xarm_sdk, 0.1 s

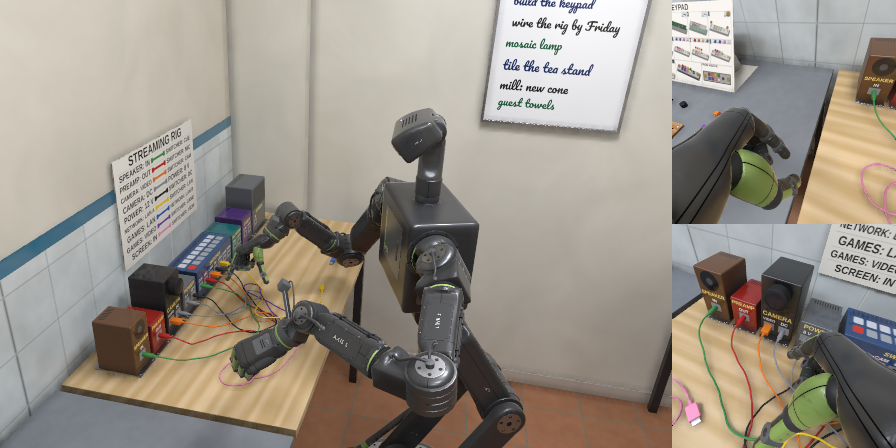R 469 -205 959, 13 46 -88, 95 -30 -2, 71, tips 15 -12 122, 15 104 124, 6 44 74, -10 40 66, -21 39 60. L 474 216 981, 16 -46 -87, -95 -31 -1, 10, tips 15 -29 124, 15 -65 126, 6 -43 74, -10 -40 66, -21 -39 59. Base. Camera 465 1299 1826, -15 -90 -42, -99 15 4
right.set_servo_cartesian([469.5, -205.3, 959.0, -178.7, -28.5, 71.8])
right.set_gripper_position(626)
right.move_thumb(15.1, -12.0, 122.5)
right.move_index(15.0, 103.9, 124.3)
right.move_middle(6.5, 43.6, 74.1)
right.move_ring(-9.9, 40.4, 65.7)
right.move_little(-21.1, 39.4, 59.7)
left.set_servo_cartesian([473.9, 215.8, 980.7, -179.5, -29.1, -72.3])
left.set_gripper_position(90)
left.move_thumb(15.1, -28.9, 124.0)
left.move_index(15.3, -64.8, 125.9)
left.move_middle(6.1, -43.4, 73.9)
left.move_ring(-9.9, -40.3, 65.9)
left.move_little(-21.5, -38.7, 59.3)
base.move(0.0, 0.0, 0.0)

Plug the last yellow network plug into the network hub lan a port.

right.set_servo_cartesian([467.4, -209.2, 958.1, -178.8, -28.2, 71.8])
right.set_gripper_position(607)
right.move_thumb(15.2, -8.0, 123.5)
right.move_index(15.0, 102.7, 124.4)
right.move_middle(6.5, 43.6, 74.2)
right.move_ring(-10.0, 40.4, 65.4)
right.move_little(-20.8, 39.5, 59.9)
left.set_servo_cartesian([473.9, 216.0, 980.6, -179.5, -29.1, -72.3])
left.set_gripper_position(87)
left.move_thumb(14.4, -29.5, 124.0)
left.move_index(15.1, -64.5, 125.9)
left.move_middle(5.9, -42.8, 73.4)
left.move_ring(-9.9, -40.3, 65.1)
left.move_little(-21.3, -38.6, 59.2)
base.move(0.0, -0.2, 0.0)
